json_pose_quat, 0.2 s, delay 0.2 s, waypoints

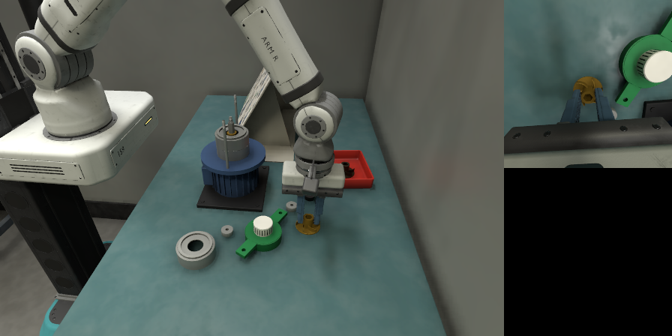R 609 -134 28, 0 0 -100, -100 -1 0, 22. Base. Camera 581 -628 491, -14 81 -57, 99 15 -3
{"arm": {"position": [0.609, -0.134, 0.028], "rotation": [0.003, 0.710, -0.704, 0.001], "gripper": 0.022}, "base": [0.000, 0.000, 0.000]}

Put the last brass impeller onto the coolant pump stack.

{"arm": {"position": [0.577, -0.119, 0.108], "rotation": [0.002, 0.711, -0.703, 0.002], "gripper": 0.000}, "base": [0.000, 0.000, 0.001]}
